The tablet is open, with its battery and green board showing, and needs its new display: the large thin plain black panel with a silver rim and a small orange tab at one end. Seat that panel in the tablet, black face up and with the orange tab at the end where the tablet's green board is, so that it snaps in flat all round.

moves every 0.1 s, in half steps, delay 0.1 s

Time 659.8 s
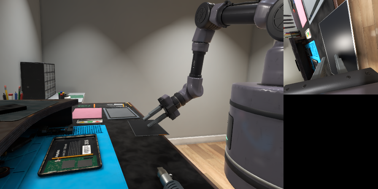C508 R509560446419556482555583512028e570445438

R565484512494498528500
R573492515492498532500
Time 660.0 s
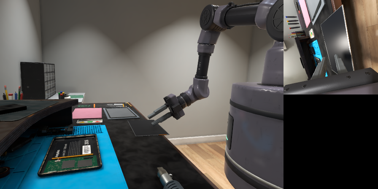C508 R515558447415549482547587511028e576446440

R569504514492500534500
R559516512492500534500
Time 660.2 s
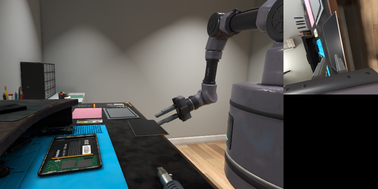C508 R523557449410538480537593508028e585452443

R542526509492500534500
R524534505494500534500
